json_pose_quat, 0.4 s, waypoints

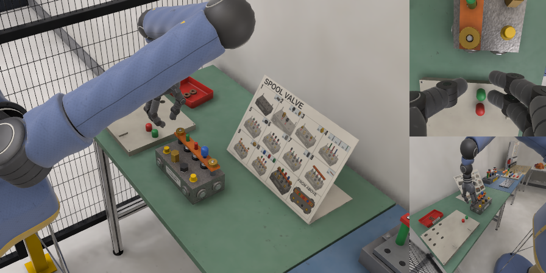R 631 -50 122, 0 -1 -100, -99 12 0, 28, tips 0 -26 176, 15 24 178, -15 25 178. Base. Camera -191 -1191 1174, 51 59 -63, 75 -66 0
{"arm": {"position": [0.631, -0.050, 0.122], "rotation": [0.001, 0.663, -0.749, 0.003], "gripper": 0.028, "thumb": [0.000, -0.026, 0.176], "index": [0.015, 0.024, 0.178], "middle": [-0.015, 0.025, 0.178]}, "base": [0.000, 0.000, 0.000]}

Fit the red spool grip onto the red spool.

{"arm": {"position": [0.635, 0.062, 0.059], "rotation": [-0.003, 0.663, -0.749, 0.001], "thumb": [0.000, -0.025, 0.177]}}
